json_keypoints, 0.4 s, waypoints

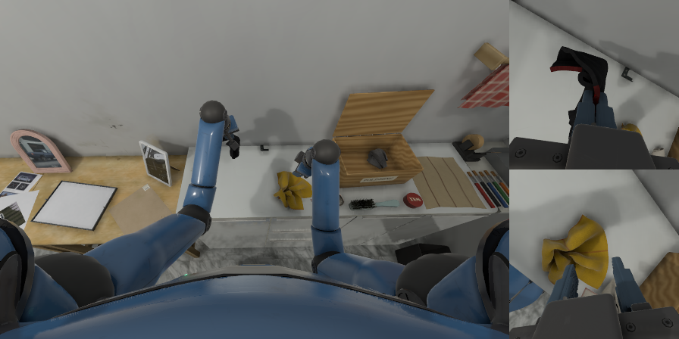R 509 -176 189, 36 9 -93, 81 -52 26, 47. L 639 103 232, 42 -9 -90, 28 -93 23, 6. Base. Head 0 58. Camera 99 0 832, 53 0 -85, 0 -100 0
{"right": {"points": [465.7, -187.5, 300.1, 481.9, -158.8, 180.0, 536.1, -193.6, 197.5]}, "left": {"points": [588.2, 113.4, 339.6, 642.8, 90.7, 234.4, 635.5, 114.8, 228.6]}, "base": [0.0, 0.0, 0.000], "head": [0.002, 1.011]}

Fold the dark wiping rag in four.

{"right": {"points": [465.7, -187.7, 300.1, 481.9, -158.9, 180.0, 536.1, -193.7, 197.5]}, "left": {"points": [591.8, 102.6, 321.2, 641.2, 79.6, 213.6, 631.0, 102.3, 207.1]}, "base": [0.0, -0.1, 0.000]}
